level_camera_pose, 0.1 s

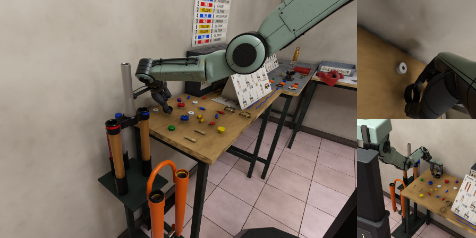R -41 386 821, 48 87 12, -24 0 97, 25, tips 20 25 149, 20 87 150, 8 52 80, -13 49 72. Base. Camera 622, 2 48 88, 100 -3 0
R490597455548587512476500597025t500500500i500500500m500500500r500500500 B500500500

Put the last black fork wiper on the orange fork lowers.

R490597455549587512476500597010t501513498i502487498m500500497r500500498
